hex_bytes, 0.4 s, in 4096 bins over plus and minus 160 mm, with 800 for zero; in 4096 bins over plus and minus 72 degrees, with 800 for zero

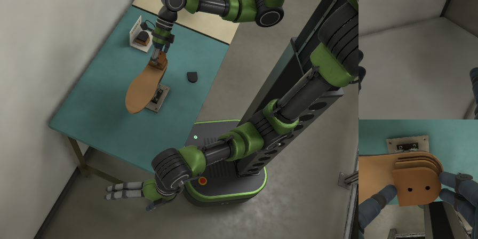R 39 1030 782, -1 100 0, 40 1 92, 51, tips 0 -35 145, 12 33 146, -12 33 146. L -31 955 209, -67 74 -10, 75 65 -12, 126, tips 0 75 145, 12 -74 147, -12 -74 147. Base. Camera 1293, 10 89 44, 99 -11 0

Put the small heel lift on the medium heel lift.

800804869800800800B64800800800800800800800800800800800800800800800000800800800800800800800800800800800800
